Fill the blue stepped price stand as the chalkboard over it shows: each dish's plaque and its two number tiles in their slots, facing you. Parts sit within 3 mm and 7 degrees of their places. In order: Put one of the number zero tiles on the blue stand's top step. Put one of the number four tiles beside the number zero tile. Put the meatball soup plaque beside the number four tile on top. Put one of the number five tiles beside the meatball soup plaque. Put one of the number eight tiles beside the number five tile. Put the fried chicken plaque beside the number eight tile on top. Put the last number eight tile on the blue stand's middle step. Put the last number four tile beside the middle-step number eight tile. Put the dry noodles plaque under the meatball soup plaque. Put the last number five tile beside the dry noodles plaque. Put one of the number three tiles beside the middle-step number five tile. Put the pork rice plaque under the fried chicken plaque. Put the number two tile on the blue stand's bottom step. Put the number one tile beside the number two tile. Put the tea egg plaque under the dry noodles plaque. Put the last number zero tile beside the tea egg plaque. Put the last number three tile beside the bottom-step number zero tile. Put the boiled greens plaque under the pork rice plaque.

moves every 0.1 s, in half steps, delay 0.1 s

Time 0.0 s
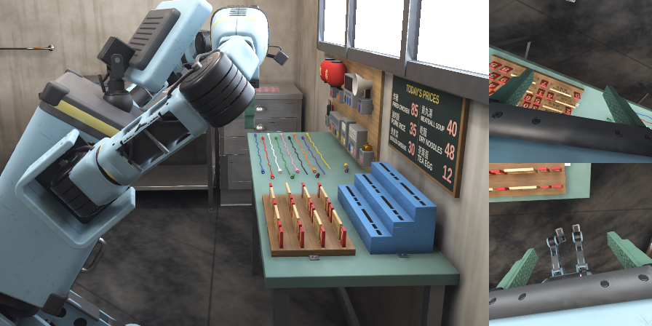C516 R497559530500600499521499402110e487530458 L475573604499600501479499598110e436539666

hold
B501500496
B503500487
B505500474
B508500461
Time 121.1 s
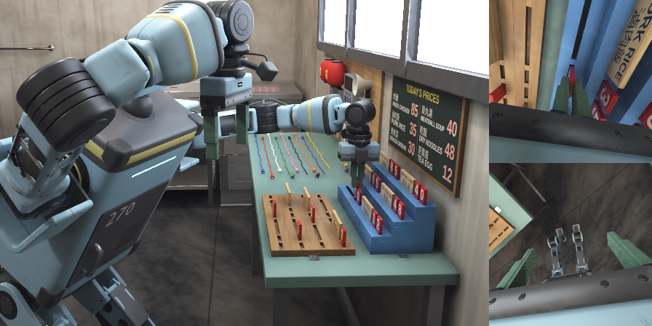C516 R491559467499600499459499409110e440529415 L580622605500600501600500502007e513576642

L500512500
L500512500
L500498500
hold
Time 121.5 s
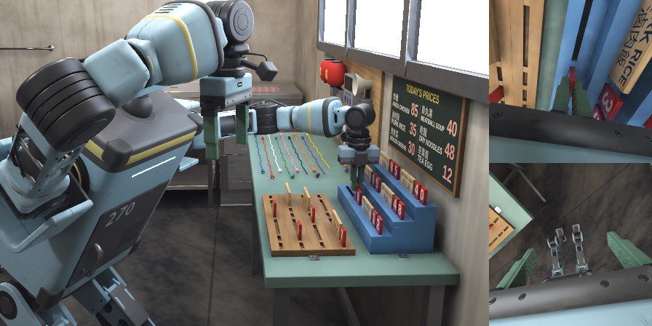C516 R491559467499600499459499409110e440529415 L580624605500600501600500502007e513576642

L500494500
hold
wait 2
L500494500
L498490499
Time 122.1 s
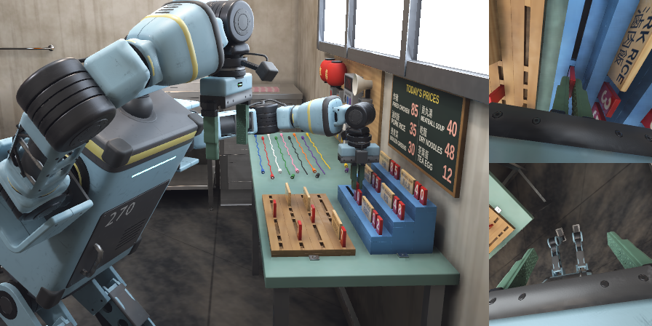C516 R491559467499600499459499409110e440529415 L580623605500600501600500502007e513576642

L498492499
hold
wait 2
L502502501
L502504501
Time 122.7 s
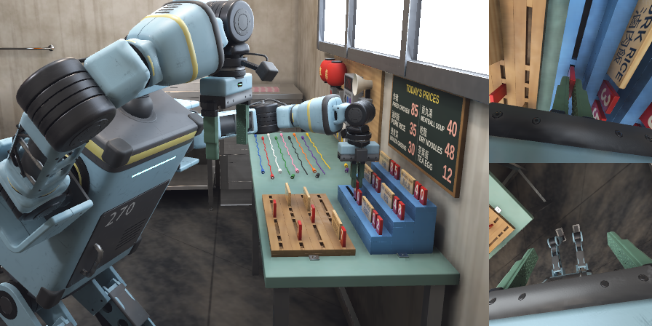C516 R491559467499600499459499409110e440529415 L580622605500600501600500502007e513576642

L502508501
L500510500
L500510500
L500512500
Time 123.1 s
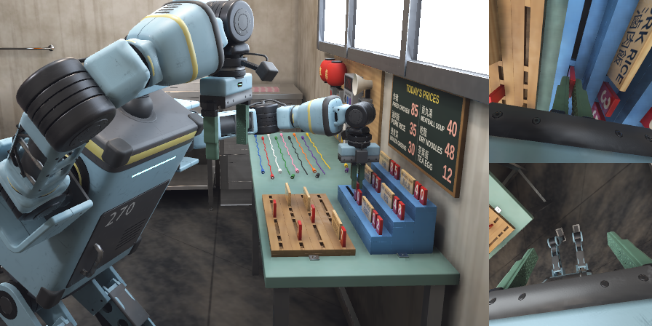C516 R491559467499600499459499409110e440529415 L580623605500600501600500502007e513576642

L500512500
L499512502
L499508502500500500515
L500504500
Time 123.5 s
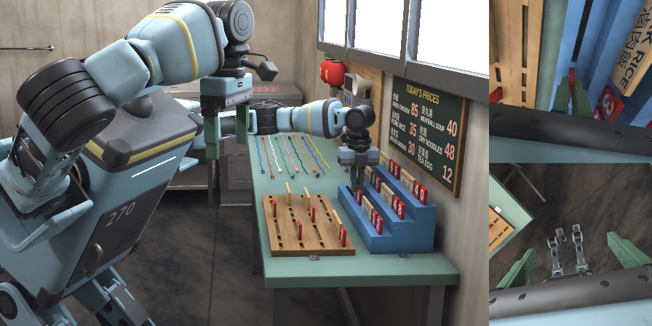C516 R491559467499600499459499409110e440529415 L580626605500600501600500502007e513577642

hold
hold
hold
hold
L500484500
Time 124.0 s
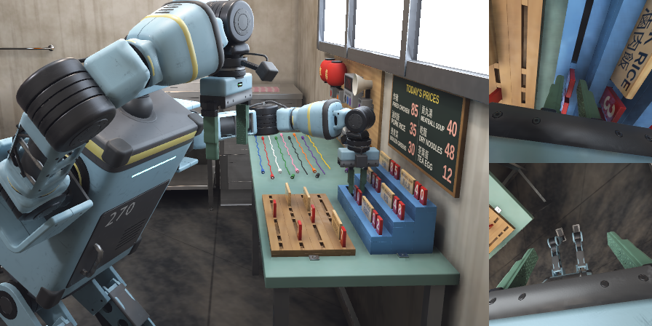C516 R491559467499600499459499409110e440529415 L580626605500600501600500502022e513577642

L497466501
L482450504
L460446509
L435462514
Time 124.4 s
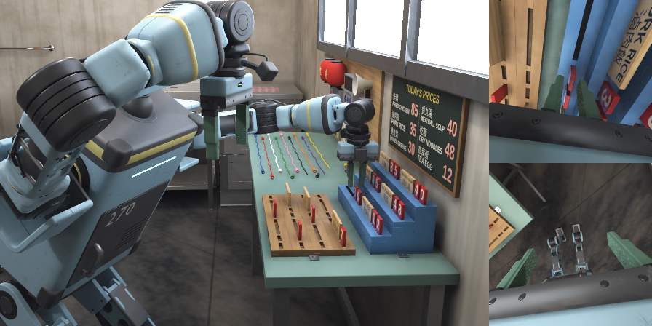C516 R491559467499600499459499409110e440529415 L577618606500600501600500502022e511575645

L415486517
L409506521
L407518520
L412534518
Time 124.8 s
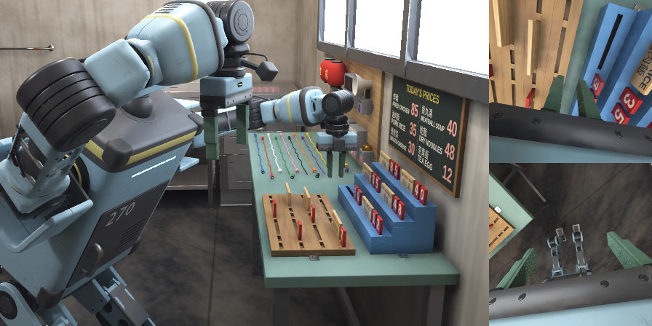C516 R491559467499600499459499409110e440529415 L559616610500600501600500502022e497575656

L424548517
L446560513
L470564507
L487550503
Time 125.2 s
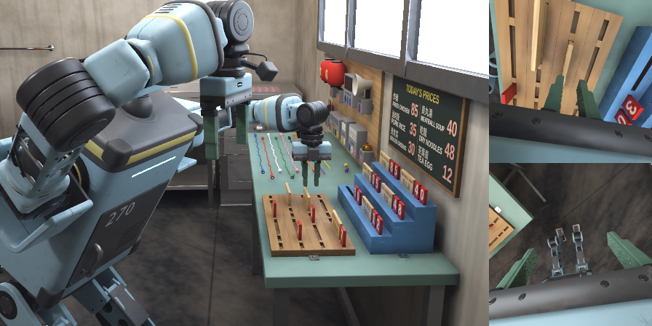C516 R491559467499600499459499409110e440529415 L545626613500600501600500502022e486574662

L497532501
L500514500
hold
hold
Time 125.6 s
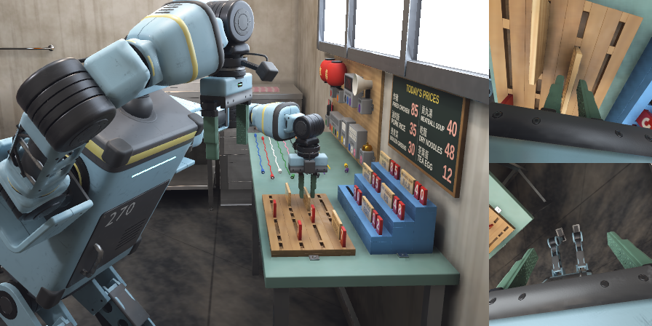C516 R491559467499600499459499409110e440529415 L544632613500600501600500502022e485574662

L500500500500500500478
hold
hold
hold
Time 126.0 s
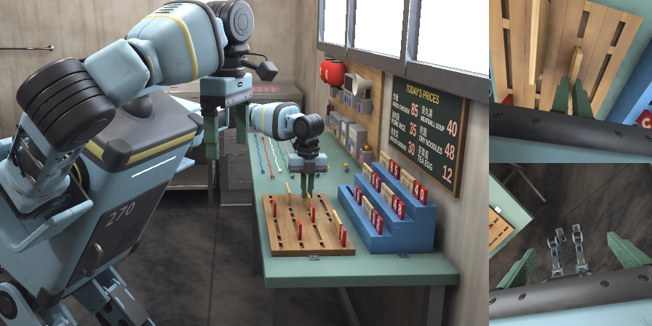C516 R491559467499600499459499409110e440529415 L544632613500600501600500502007e485574662

L500496500
L500480500
L502458501
L512430504
